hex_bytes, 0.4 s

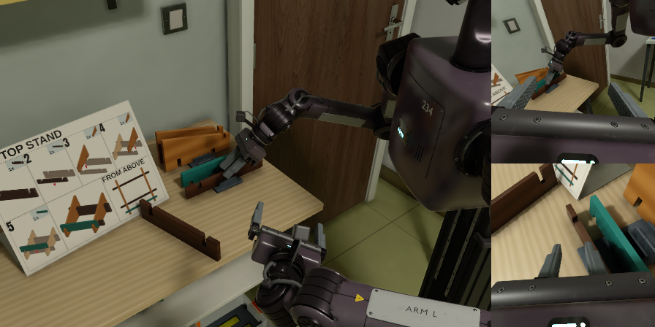R -52 817 1080, -69 69 -20, -25 3 97, 35. L 84 624 667, 13 11 99, 94 32 -16, 110. Base. Camera 904, 0 59 81, 100 0 0

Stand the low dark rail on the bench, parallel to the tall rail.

7999647D5A1680759CAEB8017FF805800800800000800800800
